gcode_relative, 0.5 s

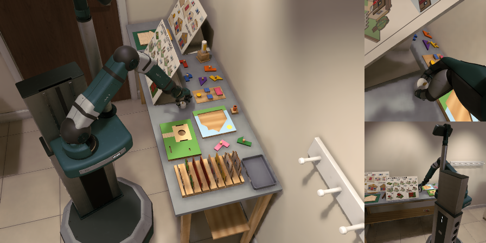R -53 593 806, 0 0 -100, -16 99 0, 31, tips 15 22 125, 21 68 125, 4 68 125. Base. Camera 931 -115 2072, -53 38 -76, 57 82 1

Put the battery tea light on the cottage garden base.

G91 G1 X33.2 Y-24.4 Z40.2 A-0.4 B0.0 C-2.7 S16.0
